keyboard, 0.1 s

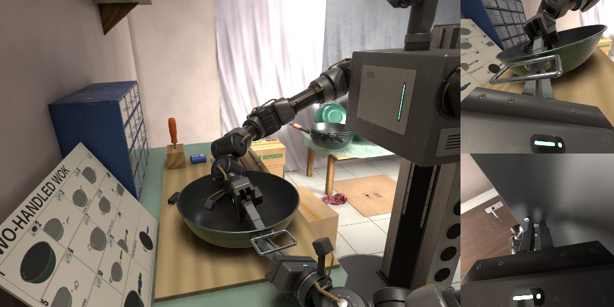R 49 401 535, 34 31 -89, 6 93 35, 12. L 58 414 503, -51 -2 86, 75 47 46, 7. Base. Camera 475, -2 36 93, 100 5 0

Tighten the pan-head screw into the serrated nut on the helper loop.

R> a1 r1 w1 L> x7
